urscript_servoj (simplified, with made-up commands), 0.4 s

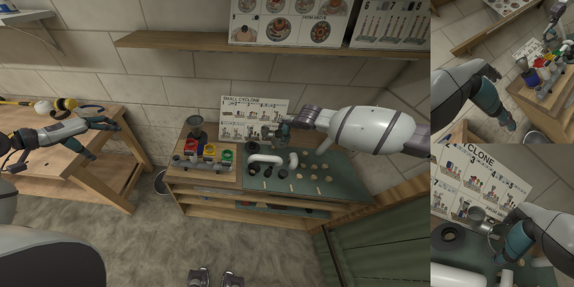R joints 89 57 -100 101 43 -55 71, 732 -307 168, 1 0 -100, 99 -13 1, 88, tips 22 5 154, 30 113 155, 5 113 154. L joints -13 41 46 126 87 -69 -29, 444 482 334, 36 -20 -91, -79 45 -41, 119, tips 21 14 152, 30 -130 154, 6 -130 154. Torso joints 557. Base. Camera 121 8 754, 65 7 -75, 11 -99 0
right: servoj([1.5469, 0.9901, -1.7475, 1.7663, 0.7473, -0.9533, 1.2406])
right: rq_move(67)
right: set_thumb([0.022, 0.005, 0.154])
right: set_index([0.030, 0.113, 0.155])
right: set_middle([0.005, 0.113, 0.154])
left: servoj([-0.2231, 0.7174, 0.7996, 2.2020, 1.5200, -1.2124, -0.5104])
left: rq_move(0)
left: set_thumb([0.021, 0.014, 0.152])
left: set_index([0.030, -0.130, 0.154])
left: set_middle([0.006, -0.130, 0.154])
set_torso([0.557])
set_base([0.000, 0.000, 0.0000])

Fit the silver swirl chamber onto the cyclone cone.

right: servoj([1.6088, 0.8893, -1.7197, 1.8519, 0.7693, -1.1232, 1.3307])
right: rq_move(98)
right: set_thumb([0.023, 0.044, 0.150])
right: set_index([0.029, 0.087, 0.154])
right: set_middle([0.006, 0.099, 0.153])
left: servoj([-0.2208, 0.7184, 0.8043, 2.2039, 1.5236, -1.2126, -0.5096])
set_torso([0.556])
